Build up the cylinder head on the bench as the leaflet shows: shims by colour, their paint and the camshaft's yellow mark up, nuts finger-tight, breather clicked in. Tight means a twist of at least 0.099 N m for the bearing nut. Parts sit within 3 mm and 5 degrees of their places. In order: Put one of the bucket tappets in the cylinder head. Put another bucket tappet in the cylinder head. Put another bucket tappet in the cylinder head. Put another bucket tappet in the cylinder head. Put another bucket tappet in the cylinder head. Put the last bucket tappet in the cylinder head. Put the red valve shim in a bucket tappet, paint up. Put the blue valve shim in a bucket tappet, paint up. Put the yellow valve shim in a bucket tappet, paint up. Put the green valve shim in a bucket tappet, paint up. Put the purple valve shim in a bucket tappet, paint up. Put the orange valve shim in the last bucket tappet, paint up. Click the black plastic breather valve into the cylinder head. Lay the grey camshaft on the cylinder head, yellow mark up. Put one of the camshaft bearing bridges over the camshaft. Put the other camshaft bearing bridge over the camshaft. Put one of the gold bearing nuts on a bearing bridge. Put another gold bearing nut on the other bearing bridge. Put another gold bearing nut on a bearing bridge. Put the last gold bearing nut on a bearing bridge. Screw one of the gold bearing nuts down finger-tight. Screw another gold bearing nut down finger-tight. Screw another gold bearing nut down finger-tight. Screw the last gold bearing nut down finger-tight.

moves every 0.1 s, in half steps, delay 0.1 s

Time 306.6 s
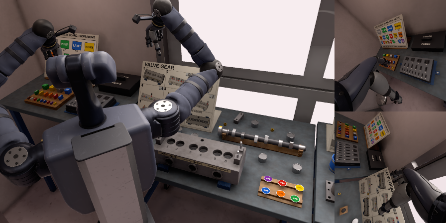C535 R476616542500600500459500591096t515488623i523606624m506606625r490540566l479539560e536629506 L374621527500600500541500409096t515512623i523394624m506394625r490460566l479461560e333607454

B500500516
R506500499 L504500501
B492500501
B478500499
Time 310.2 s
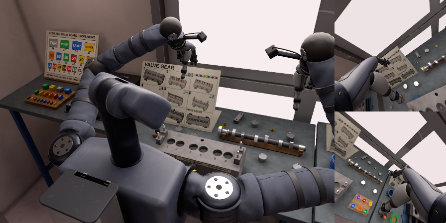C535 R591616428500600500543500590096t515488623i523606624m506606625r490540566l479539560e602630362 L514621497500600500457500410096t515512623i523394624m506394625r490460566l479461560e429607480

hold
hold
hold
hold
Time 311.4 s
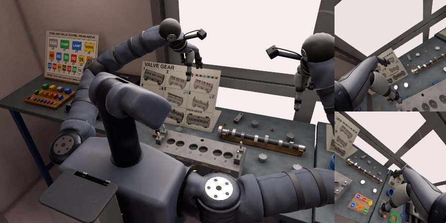C535 R591616428500600500544500590096t515488623i523606624m506606625r490540566l479539560e602629361 L519623492513598487457494410096t515512623i523394624m506394625r490460566l479461560e428608481

L530504455462494468500e481510505
L532498446453494463500e478512506
L531488443444490462500e475512506
L529478439435486463500e475514506
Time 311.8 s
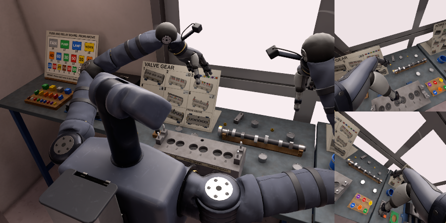C535 R591616428500600500544500590096t515488623i523606624m506606625r490540566l479539560e602630361 L527623481538583460457477413096t515512623i523394624m506394625r490460566l479461560e424610482

L526468440427484461500e472516506
L522456442418482462500e468518506
L514442450407478466500e466516504
L508432461396476468500e464520505
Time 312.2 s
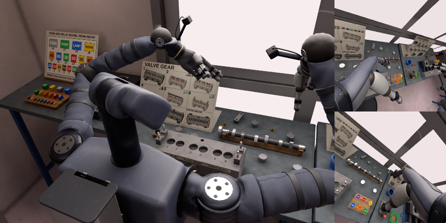C535 R591616428500600500544500590096t515488623i523606624m506606625r490540566l479539560e602630361 L533613467563537432457443430096t515512623i523394624m506394625r490460566l479461560e418613483

L500424477389476470500e464522505
L493418499381476474500e465522503
L486416522373476478500e462520501
L477424543368478481500e460522499
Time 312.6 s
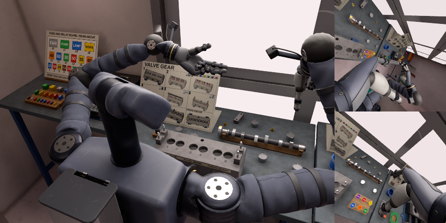C535 R591616428500600500544500590096t515488623i523606624m506606625r490540566l479539560e602629361 L533593464576465445450415485096t515512623i523394624m506394625r490460566l479461560e410617484

L470432565365478482500e458522498
L461442583363480480500e460520497
L453458597365480479500
L445476604369480477500
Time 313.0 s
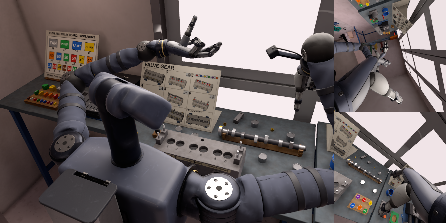C535 R591616428500600500544500590096t515488623i523606624m506606625r490540566l479539560e602629361 L526578481572432515436444553096t515512623i523394624m506394625r490460566l479461560e402620483

L438492606372480477500
L432510604376480475500
L426528592383476475500
L425546578389474477500e461512488
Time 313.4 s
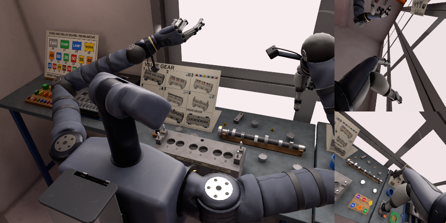C535 R591616428500600500544500590096t515488623i523606624m506606625r490540566l479539560e602629361 L512579507554468578423518561096t515512623i523394624m506394625r490460566l479461560e392623481

L424558563396474481500e464512487
L425572545401474484500e463512486
L425578525406474488500e465510486
L427582507411474492500e465502483
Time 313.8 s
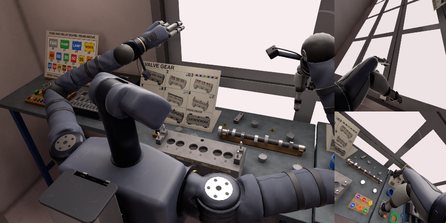C535 R591616428500600500544500590096t515488623i523606624m506606625r490540566l479539560e602630361 L495596519537529588421560513096t515512623i523394624m506394625r490460566l479461560e384626478

L429584491418472495500e471504485
L433582476423472499500
L436578465428474502500
L437572457435476505500
